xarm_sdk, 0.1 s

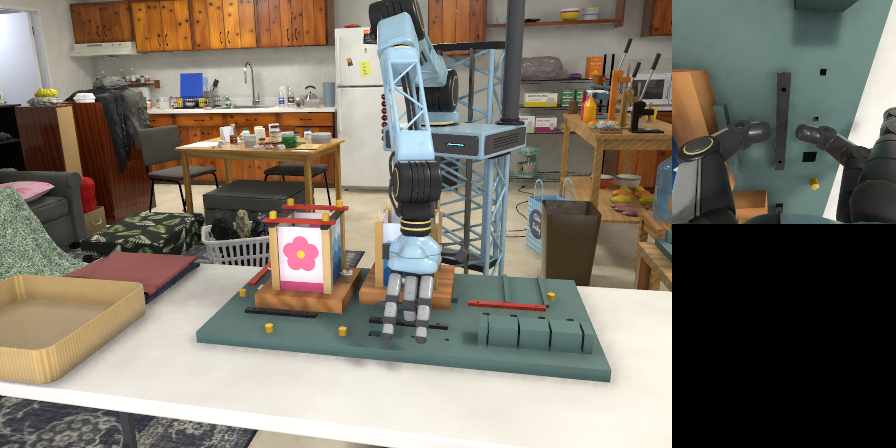R 766 402 42, 6 3 -100, 90 44 7, 29, tips 0 -27 158, 30 125 157, 0 25 160, -30 125 157. Base. Camera 1642 989 542, -71 -64 -27, -66 75 -3
arm.set_servo_cartesian([765.8, 401.9, 42.3, 176.2, 0.2, 116.1])
arm.set_gripper_position(159)
arm.move_thumb(0.0, -27.3, 158.0)
arm.move_index(30.3, 124.8, 156.7)
arm.move_middle(0.0, 24.6, 160.2)
arm.move_ring(-30.3, 124.6, 156.7)
base.move(0.0, 0.0, 0.0)

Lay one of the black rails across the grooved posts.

arm.set_servo_cartesian([765.9, 402.1, 31.0, 176.1, 0.2, 116.1])
arm.set_gripper_position(162)
arm.move_thumb(0.0, -27.2, 158.5)
arm.move_index(30.3, 123.9, 156.6)
arm.move_middle(0.0, 24.9, 160.3)
arm.move_ring(-30.3, 124.8, 156.4)
base.move(0.1, 0.0, 0.0)
